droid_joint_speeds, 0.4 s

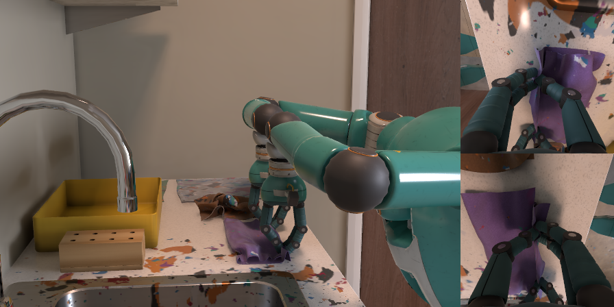R joints 114 54 -69 115 100 -94 -93, 416 -65 20, -1 0 -100, -100 -1 1, 0, tips 0 -6 146, 12 6 148, -12 6 147. L joints 111 57 -65 119 -81 95 87, 416 87 19, 0 -1 -100, 100 0 0, 0, tips 0 5 147, 12 -7 148, -12 -6 147. Torso joints 393. Base. Camera 637 1159 412, -11 -98 -18, -99 11 -1

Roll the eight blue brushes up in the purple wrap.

[0.03, 0.03, 0.01, 0.17, -0.12, 0.03, 0.13, 1.00, 0.000, 0.000, 0.000, 0.000, 0.000, 0.000, 0.000, 0.000, 0.000, 0.04, 0.03, 0.00, 0.15, -0.11, -0.01, 0.12, 1.00, 0.000, 0.000, 0.000, 0.000, 0.000, 0.000, 0.000, 0.000, 0.000, 0.000, 0.000, 0.000, 0.000]
